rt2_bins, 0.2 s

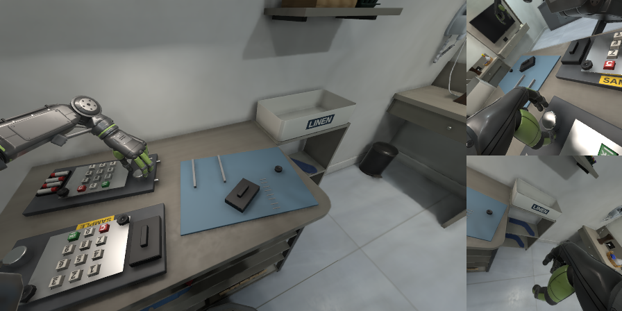R 351 -383 235, -1 0 -100, 100 0 -1, 28, tips 15 17 124, 15 77 125, 6 43 74, -10 40 66, -21 39 60. L 441 401 57, 0 0 -100, 9 100 0, 47, tips 15 -15 124, 24 -78 126, 6 -77 125, -10 -41 63, -22 -39 58. Base. Head 10 41. Camera 104 15 467, 75 14 -65, 18 -98 0

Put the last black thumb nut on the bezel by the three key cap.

0 128 128 128 128 128 128 179 128 128 128 128 128 128 128 128 128 128 128 128 128 128 128 130 121 137 128 128 132 129 128 128 128 128 128 128 128 128 128 128 128 129 129 128 129 128 128 128 128 128
